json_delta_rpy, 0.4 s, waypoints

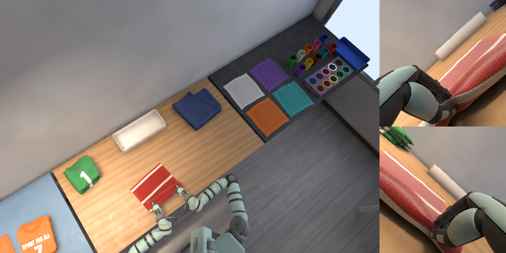R 570 -86 811, 41 10 -91, 91 -2 41, 1, tips 14 31 104, 18 44 106, 4 46 104. L 578 79 811, 41 -12 -90, -91 3 -41, 5, tips 12 -27 105, 18 -44 106, 4 -46 105. Base. Camera 329 121 2662, 28 -28 -92, -62 -79 5

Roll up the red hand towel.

{"right": {"position": {"x": -18.0, "y": 1.4, "z": 10.0}, "rotation": {"roll": 0.0, "pitch": 4.7, "yaw": 0.5}, "grip": 0.01, "thumb": {"thumb_x": 1.3, "thumb_y": 20.9, "thumb_z": -9.1}, "index": {"index_x": -1.4, "index_y": -16.0, "index_z": -7.5}, "middle": {"middle_x": 0.0, "middle_y": -4.8, "middle_z": -2.3}}, "left": {"position": {"x": -18.0, "y": 1.4, "z": 10.0}, "rotation": {"roll": 0.3, "pitch": 4.8, "yaw": -0.5}, "grip": 0.00, "thumb": {"thumb_x": 3.2, "thumb_y": -23.2, "thumb_z": -9.0}, "index": {"index_x": -2.5, "index_y": 15.8, "index_z": -7.1}, "middle": {"middle_x": -0.1, "middle_y": 6.9, "middle_z": -3.7}}, "base": {"forward": 0.1, "left": 0.0, "turn_left": 0.0}}
